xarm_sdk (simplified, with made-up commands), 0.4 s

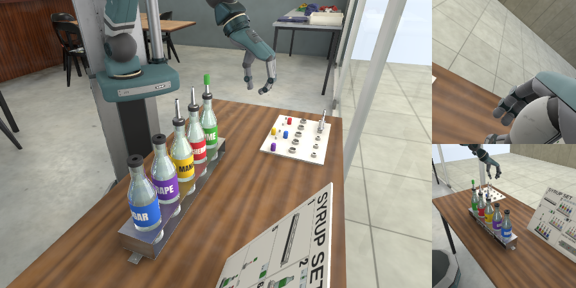R 622 226 273, 0 -1 -100, 93 36 -1, 23, tips 16 28 124, 24 66 125, 7 65 125. Base. Camera 1135 -167 506, -74 40 -54, 47 88 -1
arm.set_servo_cartesian([621.9, 226.1, 273.1, -179.6, 0.2, 110.8])
arm.set_gripper_position(202)
arm.move_thumb(15.5, 27.7, 124.3)
arm.move_index(23.9, 65.5, 125.2)
arm.move_middle(6.6, 65.5, 125.2)
base.move(0.0, 0.0, 0.0)

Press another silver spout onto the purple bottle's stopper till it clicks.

arm.set_servo_cartesian([607.1, 322.7, 231.3, -180.1, 0.3, 119.3])
arm.move_thumb(15.5, 27.8, 124.3)
arm.move_index(23.9, 66.1, 125.3)
arm.move_middle(6.5, 65.6, 125.1)
